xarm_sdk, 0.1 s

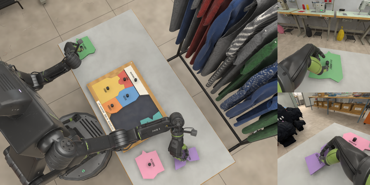R 446 -575 38, 17 -61 -77, -96 -26 0, 4, tips 15 32 124, 16 58 126, 7 44 66, -10 42 59, -21 41 53. L 428 290 55, 58 16 -80, 26 -97 0, 17, tips 15 -24 124, 15 -69 125, 6 -43 74, -10 -40 66, -21 -39 59. Base. Camera 212 -477 1336, 21 24 -95, 74 -67 0
right.set_servo_cartesian([445.8, -574.8, 37.9, 179.8, -39.3, -74.6])
right.set_gripper_position(38)
right.move_thumb(15.0, 31.9, 124.1)
right.move_index(15.7, 58.4, 125.6)
right.move_middle(6.9, 44.0, 65.7)
right.move_ring(-10.0, 41.5, 58.6)
right.move_little(-21.4, 41.4, 52.9)
left.set_servo_cartesian([427.8, 290.1, 55.1, -179.7, -37.0, 14.9])
left.set_gripper_position(150)
left.move_thumb(15.1, -24.2, 124.0)
left.move_index(15.3, -69.1, 125.4)
left.move_middle(6.2, -43.1, 73.9)
left.move_ring(-9.7, -40.4, 65.6)
left.move_little(-21.3, -39.4, 59.4)
base.move(0.0, 0.0, 0.0)

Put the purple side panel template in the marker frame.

right.set_servo_cartesian([444.7, -572.3, 71.6, 180.2, -39.9, -73.1])
right.set_gripper_position(0)
right.move_thumb(15.1, 39.3, 122.4)
right.move_index(16.8, 51.2, 123.4)
right.move_middle(6.8, 43.9, 65.3)
right.move_ring(-10.5, 41.9, 58.4)
right.move_little(-21.1, 41.4, 52.5)
left.set_servo_cartesian([427.8, 290.2, 55.1, -179.7, -37.0, 14.9])
left.set_gripper_position(146)
left.move_thumb(15.3, -24.1, 124.0)
left.move_index(15.2, -68.9, 125.4)
left.move_middle(6.1, -43.1, 74.0)
left.move_ring(-9.8, -41.1, 64.9)
left.move_little(-21.3, -39.4, 59.2)
base.move(0.0, -0.2, 0.0)
